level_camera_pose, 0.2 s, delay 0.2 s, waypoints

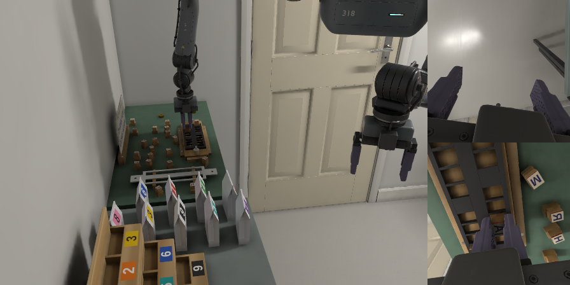R -129 715 1446, 0 100 0, -99 0 -13, 17. L 360 482 726, 0 100 0, -95 0 30, 94. Base. Camera 773, -1 48 87, 100 2 0
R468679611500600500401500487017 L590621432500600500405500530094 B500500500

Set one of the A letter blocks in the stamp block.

R468679611500600499401500487028
